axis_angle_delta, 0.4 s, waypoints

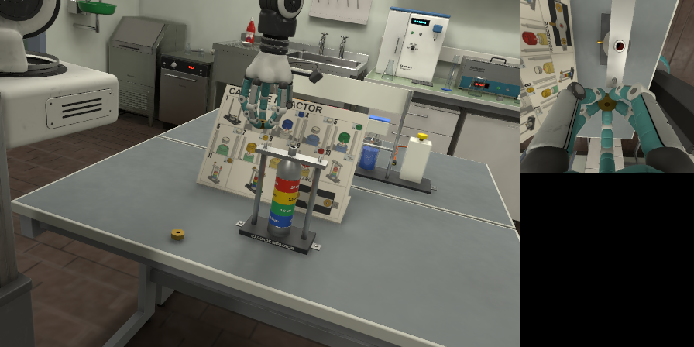R 485 -221 264, 0 1 -100, -73 68 0, 23, tips 0 -19 145, 18 -6 145, 12 16 145, -12 16 145, -19 -6 146. Base. Camera -356 -601 522, 85 37 -38, 45 -88 14

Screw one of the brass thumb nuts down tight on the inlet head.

position: -0.9 -2.2 0.4; rotation: -0.09 0.01 1.00 2.6; gripper: 0.8; thumb: 0.0 1.6 -0.9; index: -2.1 0.7 -1.3; middle: -1.6 -1.8 -1.5; ring: 1.5 -1.8 -1.4; little: 2.4 0.7 -1.6
base: 0.0 0.0 0.0
